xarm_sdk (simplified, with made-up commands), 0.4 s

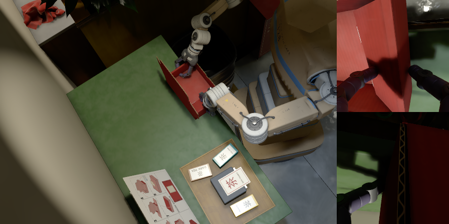R 537 -128 872, 57 30 -77, -51 86 -3, 2, tips 0 -16 143, 0 4 140. L 454 79 913, 18 -24 -95, -28 91 -29, 41, tips 0 30 146, 0 -28 146. Base. Camera 511 689 2549, 7 -35 -93, -97 19 -14
right.set_servo_cartesian([536.9, -127.7, 872.2, -177.4, 40.0, -147.9])
right.set_gripper_position(17)
right.move_thumb(0.0, -15.6, 142.7)
right.move_index(0.0, 3.5, 139.8)
left.set_servo_cartesian([454.0, 79.2, 912.8, -163.1, 5.7, -161.1])
left.set_gripper_position(276)
left.move_thumb(0.0, 29.6, 146.3)
left.move_index(0.0, -28.0, 146.1)
base.move(0.0, 0.0, 0.0)

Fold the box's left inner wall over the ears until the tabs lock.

right.set_servo_cartesian([532.8, -125.5, 855.9, -178.5, 38.8, -148.0])
right.set_gripper_position(0)
right.move_thumb(0.0, 13.2, 127.6)
right.move_index(0.0, -25.1, 119.6)
left.set_servo_cartesian([454.1, 77.0, 900.6, -171.5, 10.4, -160.5])
left.set_gripper_position(269)
left.move_thumb(0.0, 29.5, 146.4)
left.move_index(0.0, -27.0, 147.1)
base.move(0.0, -0.1, 0.0)
